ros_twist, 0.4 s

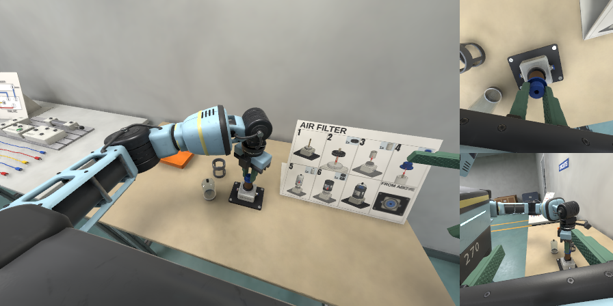R 341 -230 1226, 6 100 -7, 99 -5 10, 110. L 493 48 986, 0 0 -100, -49 -87 0, 23. Base. Head 15 42. Camera 141 23 1408, 71 20 -67, 26 -96 0

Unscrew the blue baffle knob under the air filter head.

right_twist: {linear: {x: 0.000, y: 0.000, z: 0.000}, angular: {x: 0.00, y: 0.00, z: 0.00}}
right_gripper: {position: 0.110}
left_twist: {linear: {x: 0.000, y: -0.001, z: 0.001}, angular: {x: -0.01, y: 0.00, z: 2.06}}
left_gripper: {position: 0.000}
cmd_vel: {linear: {x: 0.000, y: 0.000}, angular: {z: 0.000}}
head: {pan: 0.00, tilt: 0.00}
